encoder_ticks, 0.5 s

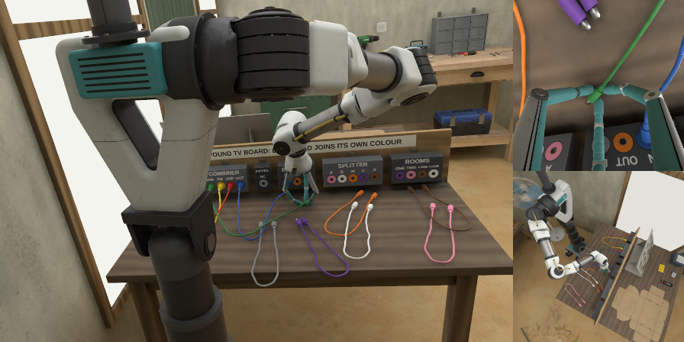R joints 75 36 -113 103 51 -61 28, 586 -131 14, 26 -2 -97, 56 82 13, 17, tips 0 -15 199, 12 8 200, -12 8 200. Torso joints 482. Base. Camera -497 -338 616, 87 29 -40, 27 -96 -11
2901,2457,760,3218,2633,1352,2366,17,0,-15,199,12,8,200,-12,8,200,482,0,0,2048

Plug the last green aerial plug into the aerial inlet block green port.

2898,2456,759,3215,2630,1355,2366,6,0,5,192,-10,-9,189,6,-7,191,482,0,0,2048
